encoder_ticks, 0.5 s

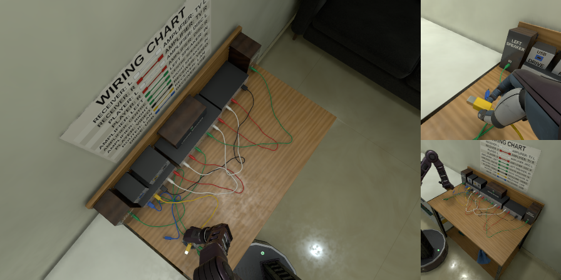R joints 149 32 115 134 -76 -59 -124, 300 -392 120, 26 42 -87, 85 -53 0, 5, tips 14 26 105, 13 50 105, 6 38 53, -8 36 48, -18 35 43. Torso joints 560. Base. Camera 184 -529 1240, -4 -24 -97, -98 18 0
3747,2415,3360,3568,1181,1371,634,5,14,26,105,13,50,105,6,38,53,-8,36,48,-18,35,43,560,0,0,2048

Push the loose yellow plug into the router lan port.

3747,2414,3361,3569,1183,1372,633,0,15,34,102,14,42,102,6,38,54,-9,36,48,-18,35,44,560,18,3,2023
